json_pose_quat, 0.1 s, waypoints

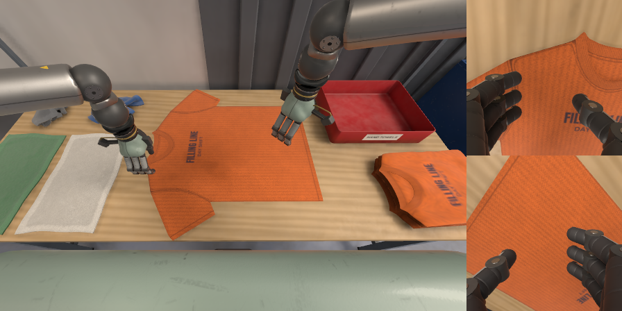R 512 -176 1017, 0 0 -100, -73 68 0, 59, tips 0 -42 145, 23 34 147, 0 34 147, -23 34 147. L 462 298 915, 0 0 -100, 100 0 0, 59, tips 0 42 145, 23 -34 147, 0 -34 147, -23 -34 147. Base. Head 0 57. Camera 125 1 1481, 54 0 -84, 0 -100 0
{"right": {"position": [0.512, -0.176, 1.017], "rotation": [0.002, -0.397, 0.918, 0.001], "gripper": 0.059, "thumb": [0.000, -0.042, 0.145], "index": [0.023, 0.034, 0.147], "middle": [0.000, 0.034, 0.147], "ring": [-0.023, 0.034, 0.147]}, "left": {"position": [0.462, 0.298, 0.915], "rotation": [0.000, -0.707, -0.707, 0.003], "gripper": 0.059, "thumb": [0.000, 0.042, 0.145], "index": [0.023, -0.034, 0.147], "middle": [0.000, -0.034, 0.147], "ring": [-0.023, -0.034, 0.147]}, "base": [0.000, 0.000, 0.000], "head": [0.000, 1.000]}

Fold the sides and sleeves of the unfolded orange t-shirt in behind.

{"right": {"position": [0.503, -0.199, 0.996], "rotation": [0.001, -0.460, 0.888, 0.000], "gripper": 0.048, "thumb": [0.000, -0.035, 0.145], "index": [0.023, 0.032, 0.146], "middle": [0.000, 0.032, 0.146], "ring": [-0.023, 0.032, 0.146]}, "left": {"position": [0.462, 0.297, 0.910], "rotation": [-0.005, -0.708, -0.706, 0.008], "gripper": 0.048, "thumb": [0.000, 0.035, 0.145], "index": [0.023, -0.032, 0.147], "middle": [0.000, -0.032, 0.147], "ring": [-0.023, -0.032, 0.147]}, "head": [-0.007, 0.999]}
